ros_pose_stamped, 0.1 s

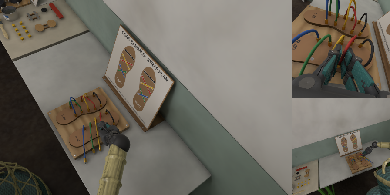R 680 -156 76, 2 77 -63, 100 -2 1, 10. Base. Camera 456 -715 1206, 37 43 -82, 83 -55 8
pose: {position: {x: 0.6795, y: -0.1560, z: 0.0764}, orientation: {x: -0.645, y: -0.632, z: -0.308, w: 0.297}}
gripper: {position: 0.0100}
base: {forward: 0.0000, left: 0.0000, turn_left: 0.000}

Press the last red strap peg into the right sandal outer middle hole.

pose: {position: {x: 0.6794, y: -0.1585, z: 0.0742}, orientation: {x: -0.648, y: -0.633, z: -0.303, w: 0.295}}
gripper: {position: 0.0000}
